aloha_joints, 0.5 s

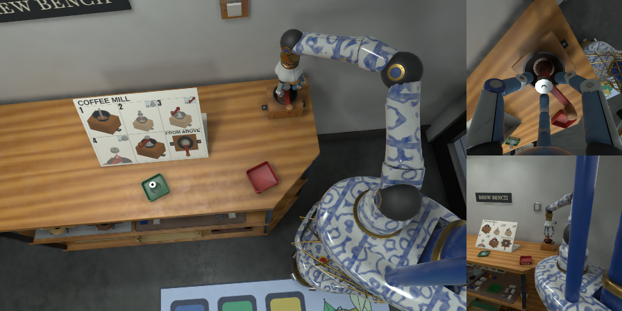R joints -121 -53 -125 84 134 -67 34, 553 -238 151, 0 -1 -100, -86 52 0, 42, tips 0 -29 147, 25 14 147, -25 15 147. Torso joints 511. Base. Camera 270 402 1294, 24 -26 -94, -83 -56 -6
[-2.105, -0.920, -2.176, 1.460, 2.347, -1.168, 0.595, 0.29, 0.000, -0.029, 0.147, 0.025, 0.014, 0.147, -0.025, 0.015, 0.147, 0.511, 0.000, 0.000, 0.000]

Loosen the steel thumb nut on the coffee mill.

[-2.105, -0.919, -2.176, 1.460, 2.347, -1.168, 0.595, 0.18, 0.000, -0.020, 0.147, 0.017, 0.010, 0.147, -0.017, 0.010, 0.147, 0.511, 0.000, 0.000, 0.000]
